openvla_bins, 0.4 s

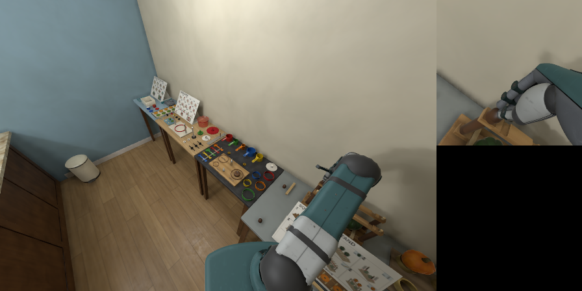R 676 211 916, -1 73 69, 76 -45 48, 0, tips 15 41 125, 24 52 125, 6 51 125. Base. Camera 1033, 0 -73 -68

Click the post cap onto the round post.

128 133 132 128 128 128 0 130 141 122 126 123 125 127 122 125 128 128 128
